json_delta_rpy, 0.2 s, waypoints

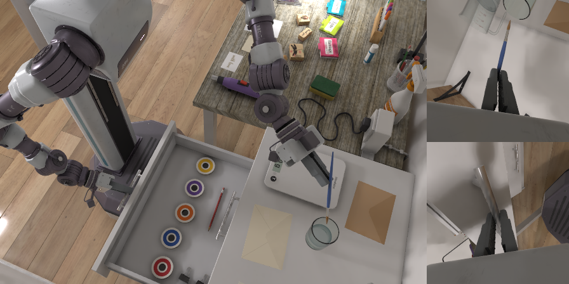R 153 -251 25, 83 21 -51, -52 0 -85, 11. L 736 -198 490, 81 -51 -28, 45 85 -26, 5. Camera 598 -596 1268, -17 46 -87, 93 37 1

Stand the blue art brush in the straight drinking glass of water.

{"right": {"position": {"x": -6.8, "y": 0.1, "z": -0.7}, "rotation": {"roll": 0.0, "pitch": 0.4, "yaw": 0.4}, "grip": 0.00}, "left": {"position": {"x": 2.5, "y": -0.6, "z": 0.6}, "rotation": {"roll": 0.6, "pitch": -1.1, "yaw": -0.3}, "grip": 0.01}}
